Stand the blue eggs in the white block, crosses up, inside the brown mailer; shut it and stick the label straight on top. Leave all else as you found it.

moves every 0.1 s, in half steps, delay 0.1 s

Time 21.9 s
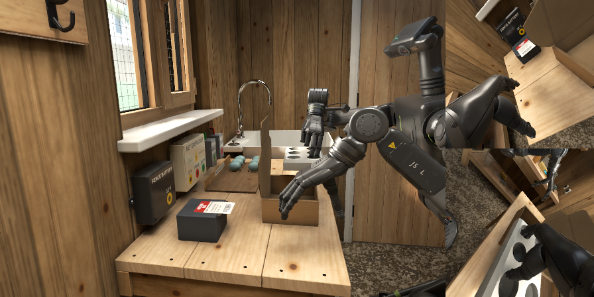C513 R578566511483598505475500403078t516500624i524593626m506593625r490542556l478542551e617549599 L547573406500600500597500475096t515512623i521394624m504394625r487393622l472396602e621573366

R448502383
R430518394e445492399
R421528408
R440524440
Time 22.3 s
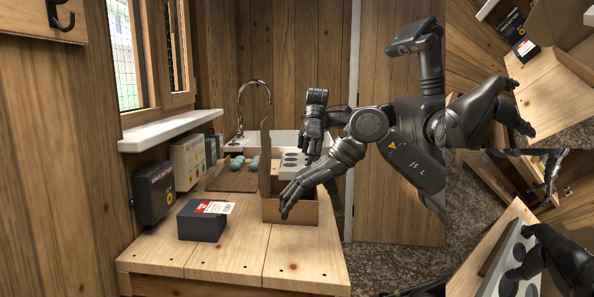C513 R568567485484599505475501403078t516500624i524593626m506593625r490542556l478542551e601546576 L547573406500600500597500475096t515512623i521394624m504394625r487393622l472396602e621573366

R470512474
R491502496
hold
hold
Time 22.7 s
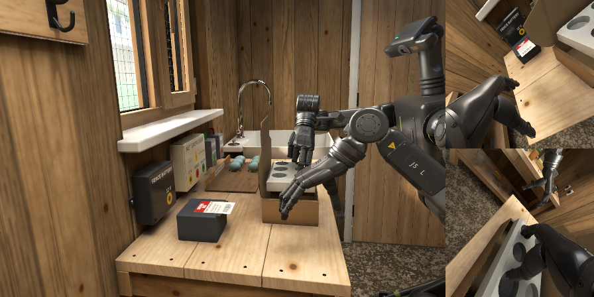C513 R559570476484599504475500403078t516500624i524593626m506593625r490542556l478542551e598546567 L547573406500600500597500475096t515512623i521394624m504394625r487393622l472396602e621573366

hold
R498522502500500502500
R497548504
R499566506498500502500
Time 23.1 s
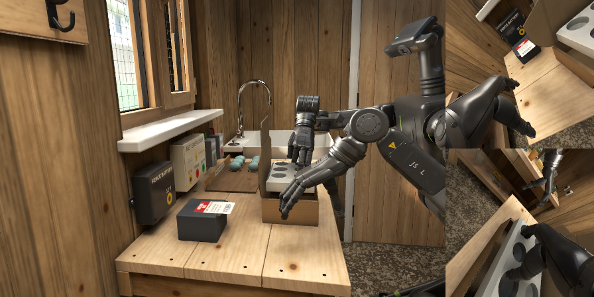C513 R559572476483598504475500403078t516500624i524593626m506593625r490542556l478542551e598548567 L547573406500600500597500475096t515512623i521394624m504394625r487393622l472396602e621573366

R499570504
R502568500
R504560501
R504540501
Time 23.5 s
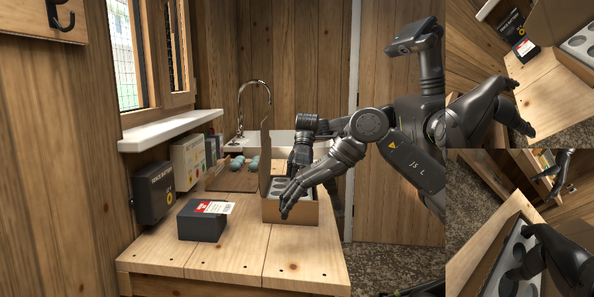C513 R558587477482598503475499403078t516500624i524593626m506593625r490542556l478542551e601557569 L547573406500600500597500475096t515512623i521394624m504394625r487393622l472396602e621573366

R502522502
R502508502
R502502502
hold
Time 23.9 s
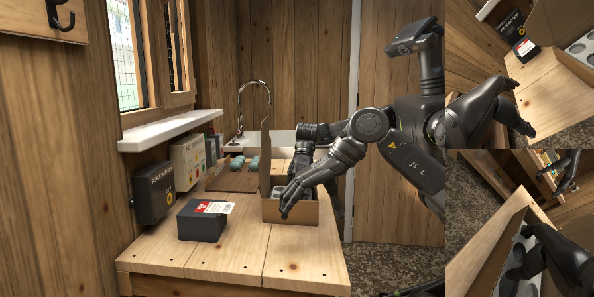C513 R558594477482598503475499403078t516500624i524593626m506593625r490542556l478542551e602561569 L547573406500600500597500475096t515512623i521394624m504394625r487393622l472396602e621573366

hold
R502500500t500508501i500496500m500496500
Rt500501500i500500501m500500501
R502502502t500499500i500501500m500501500
R502502502t500499500i500502500m500502500
Rt500498500i500502500m500502500
R502496500t500498500i500503500m500503500
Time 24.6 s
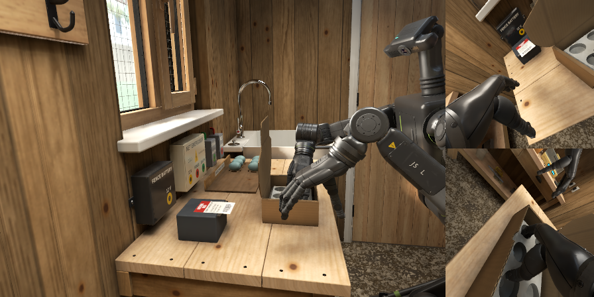C513 R558594477482598503475499403083t515498624i523595626m506596625r490542556l478542551e602561569 L547573406500600500597500475096t515512623i521394624m504394625r487393622l472396602e621573366

R502482500t500492500i500505500m500509500r500500503l500498502
R502464500i500508499r500499504l501497503
R504434503i500505499r500497504l500498505
R504410501m500501500r500499505e485444495
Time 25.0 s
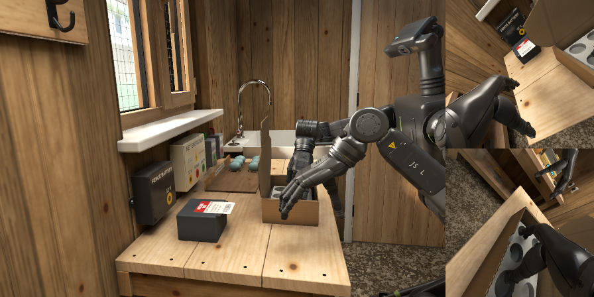C513 R558589477482598503475499403096t515490624i524603625m506604625r490541559l479539554e601559569 L547573406500600500597500475096t515512623i521394624m504394625r487393622l472396602e621573366

R502398500r500500504l500500502
R502402500r500501503l501500502
R504438501r500500502
R504478501r500500502l500500502
